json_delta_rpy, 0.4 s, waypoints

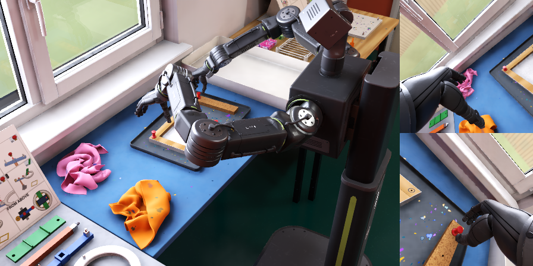R 634 -195 63, 0 0 -100, 100 1 0, 30, tips 13 18 105, 18 60 106, 3 61 105, -10 60 103, -23 62 92. L 518 264 256, 0 0 -100, -100 0 0, 81, tips 13 10 103, 18 -89 104, 3 -90 105, -11 -90 102, -24 -88 86. Base. Camera -282 1323 1193, 41 -68 -61, -86 -51 -1

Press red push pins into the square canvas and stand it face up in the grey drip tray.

{"right": {"position": {"x": -0.8, "y": 0.2, "z": -24.0}, "grip": 0.17, "thumb": {"thumb_x": 0.0, "thumb_y": 8.1, "thumb_z": -0.5}, "index": {"index_x": 0.0, "index_y": -9.2, "index_z": -0.1}, "middle": {"middle_x": 0.0, "middle_y": -7.2, "middle_z": 0.0}, "ring": {"ring_x": 0.0, "ring_y": -9.7, "ring_z": 0.0}, "little": {"little_x": 0.0, "little_y": -7.1, "little_z": 0.0}}, "left": {"position": {"x": 0.2, "y": 0.0, "z": -0.2}}, "base": {"forward": -0.1, "left": 0.0, "turn_left": 0.0}}
